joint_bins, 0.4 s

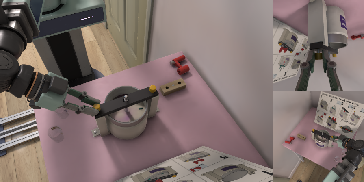R joints 16 94 17 15 51 -85 99, 598 28 980, 34 71 -62, -90 43 0, 17. Torso joints 594. Camera 892 12 1479, -49 24 -84, 41 91 3

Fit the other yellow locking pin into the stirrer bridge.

128 128 128 128 128 128 128 83 128
